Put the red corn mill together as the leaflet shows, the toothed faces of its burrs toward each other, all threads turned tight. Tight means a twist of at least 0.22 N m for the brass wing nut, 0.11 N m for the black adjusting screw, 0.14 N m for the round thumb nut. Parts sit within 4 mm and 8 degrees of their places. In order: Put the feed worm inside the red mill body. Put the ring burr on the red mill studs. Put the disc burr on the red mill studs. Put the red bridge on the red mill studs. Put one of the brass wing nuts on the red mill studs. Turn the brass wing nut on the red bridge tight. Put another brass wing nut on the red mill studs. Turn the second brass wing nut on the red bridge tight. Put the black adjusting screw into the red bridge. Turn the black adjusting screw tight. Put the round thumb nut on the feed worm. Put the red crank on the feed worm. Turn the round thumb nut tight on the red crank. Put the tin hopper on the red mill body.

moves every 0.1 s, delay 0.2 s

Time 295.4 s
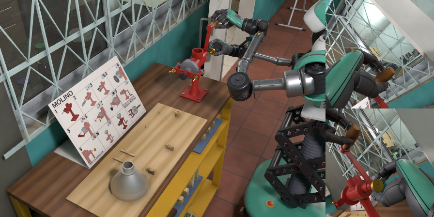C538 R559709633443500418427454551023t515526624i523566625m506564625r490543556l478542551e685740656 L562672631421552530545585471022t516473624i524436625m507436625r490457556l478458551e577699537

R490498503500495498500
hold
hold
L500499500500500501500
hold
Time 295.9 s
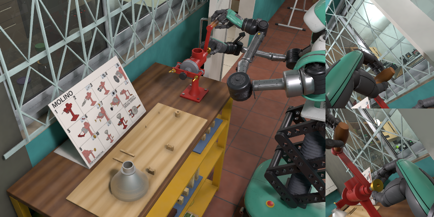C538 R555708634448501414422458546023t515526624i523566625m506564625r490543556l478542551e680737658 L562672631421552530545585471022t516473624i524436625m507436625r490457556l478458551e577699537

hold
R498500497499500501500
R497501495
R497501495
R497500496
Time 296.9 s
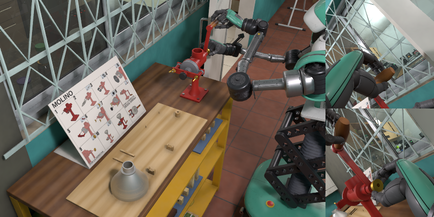C538 R553709631448500414423457547023t515526624i523566625m506564625r490543556l478542551e678738656 L562672631420552531544585471022t516473624i524436625m507436625r490457556l478458551e577699537

R499500497
R498500495501501500500
R497500495
R498500496
Rt501519494
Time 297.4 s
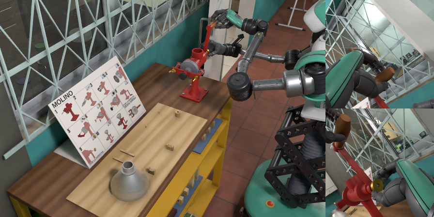C538 R553709630447501415423457547023t516526624i523566625m506564625r490543556l478542551e678738656 L562672631420552531544585471022t516473624i524436625m507436625r490457556l478458551e577699537

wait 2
R499500498t500510498i499495499m500496499
Rt500500501i500500501m500500501
Rt500499500i500501500m500501500
Rt500499500i500502500m500502500
Rt500499499i500502499m500502499
Rt500498500i500503500m500503500 L501499499
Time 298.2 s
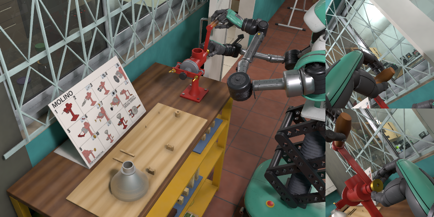C538 R552709630447501415423457547027t516524624i524568626m506565625r490543556l478542551e678738655 L562672631420552530544585471022t516473624i524436625m507436625r490457556l478458551e577699537

Rt500492500i500508500m500510500r500499504l500498502 Lm499514493
Rt500490500i500510500m500512500l501497503
Rt500492500r500498507l501498505
hold
Rr500500504l500500503
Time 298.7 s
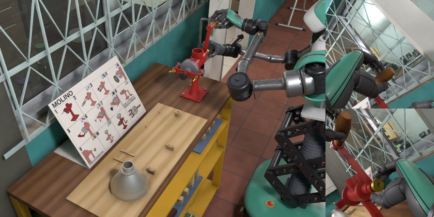C538 R552709629447501415423457547045t516516624i524577626m506576625r490542559l479539553e677738655 L562672631420552531544585471022t516473624i524436625m507437625r490457556l478458551e577699537

Rr500500502
R500499501498503498500r500500502l500500502
R499499503496509495500
R499498504494513493500r500500502l500500502
R499496505493515493500m501501501r500499501
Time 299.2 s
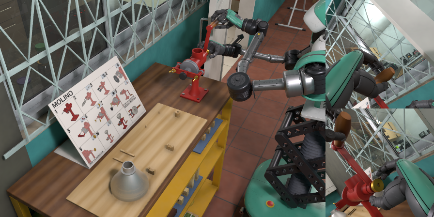C538 R552709630443500418424461552050t516514624i524579625m506579625r490541565l478539558e679737657 L562672631420552531544585471022t516473624i524436625m507437625r490457556l478458551e577699537

R499496505494513494500
R498496505496510495500
R497495505498506497500t500502500
R498493503499503498500t500504500
R497491503t501507500
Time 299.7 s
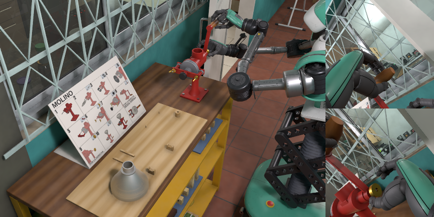C538 R550707632429499430433472569055t514510624i524579625m507580626r490540566l478539559e681724672 L562672631420552531544585471022t516473624i524436625m507437625r490457556l478458551e577699537

R495489503t502509500
R492490505t503512500
R490493507t503515500
R489497508t501517500
R489502509t497518499
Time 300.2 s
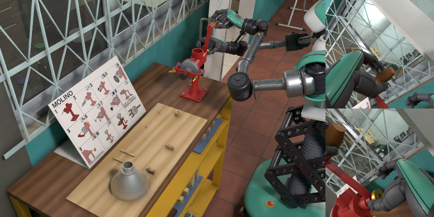C538 R549703633428499431433474570059t517506624i524579625m507580626r490540566l478539559e678719674 L562672631420552531544585471022t516473624i524436625m507437625r490457556l478458551e577699537

R489507507t494515499
R492509504t494506499
R495511502t492500500
R498510499t494495500
R501511497t495492501
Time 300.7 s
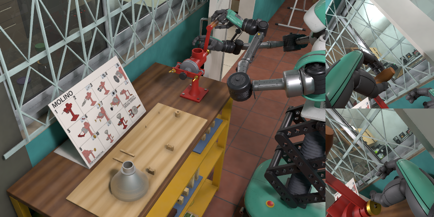C538 R544705637428499431434474570038t516526623i524579625m507580626r490540566l478539559e676722672 L562672631420552531544585471022t516473624i524436625m507437625r490457556l478458551e577699537

R504509495t497490501
R507507495t499489501
R509505493t500488501
R510501492t502487500
R510497492t503489500
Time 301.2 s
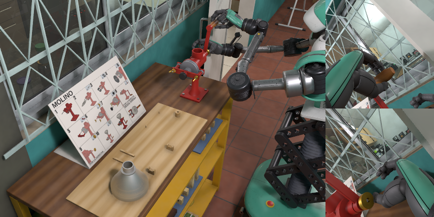C538 R545710637427500431434474570043t511521624i524579625m507580626r490540566l478539559e678726669 L562672631420552531544585471022t516473624i524436625m507436625r490457556l478458551e577699537

R509493493t505492500
R507491495t506496500
R505490497t507500501e502495505
R502489500t506503501e500494505
R499489502t504506501e498492505
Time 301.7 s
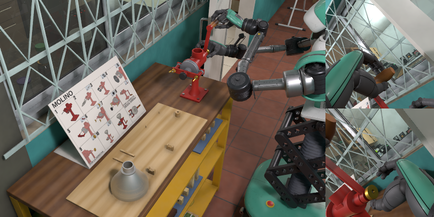C538 R550708633428500431433473570058t513506624i524579625m507580626r490540566l478539559e680724672 L562672631420552531544585471022t516473624i524436625m507437625r490457556l478458551e577699537

R496489503t504508500e495490505
R494492504t502511500e494493503
R491495505t501512500e493496501
R490499506t498513500e493499498
R489503507t496513499e493502495
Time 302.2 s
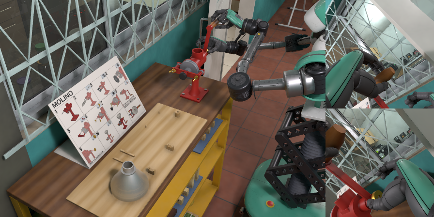C538 R549703634428499431433474570058t520506625i524579625m507580626r490540566l478539559e678720674 L562672631420552531544585471022t516473624i524436625m507437625r490457556l478458551e577700537

R490507507t493511499e495506493
R492510505t492508499
R495512503t491503499
R498513501t491498500
R501513498t493494500
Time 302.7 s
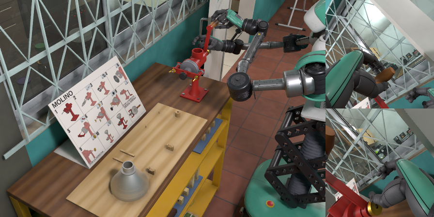C538 R544705637428499431434474570040t517524623i524579625m507580626r490540566l478539559e676722671 L562672631420552531544585471022t516473624i524436625m507437625r490457556l478458551e577700537

R504511495t495492501
R507508494t498491501
R509505493t500490501
R510501494t503490501
R510498493t504491501
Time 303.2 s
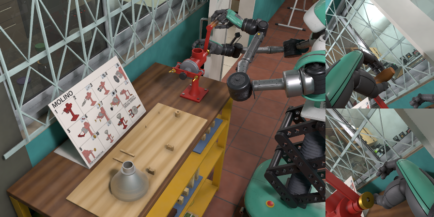C538 R545710636428500431434474570044t510520624i524579625m507580626r490540566l478539559e678727668 L562672631420552531544585471022t516473624i524436625m507436625r490457556l478458551e577699537

R509494494t506493500
R507491495t507497500
R505492498t508500500
R503495499t508503501
Rt508505501
